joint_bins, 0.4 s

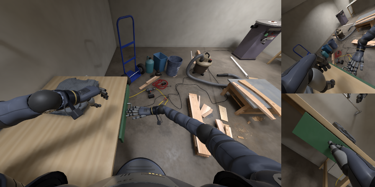R joints 38 19 -69 56 129 -46 -104, 490 27 673, 2 50 -87, 3 87 50, 28, tips 55 104 75, 27 141 100, 4 152 103, -18 145 98, -40 123 85. L joints 73 83 -79 143 53 -44 41, 422 201 993, 21 -14 -97, -82 51 -25, 34, tips 15 -23 125, 21 -72 125, 4 -72 125, -12 -72 122, -27 -74 109. Torso joints 682. Base. Head 0 49. Camera 128 0 1390, 66 0 -75, 0 -100 0

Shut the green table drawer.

128 127 128 127 128 128 128 76 128 128 128 128 128 128 128 128 128 128 128 128 128 128 128 128 128 128 128 128 128 128 92 128 128 128 128 128 128 128 128 128 128 128 128 128 128 128 128 128 128 128 128 128
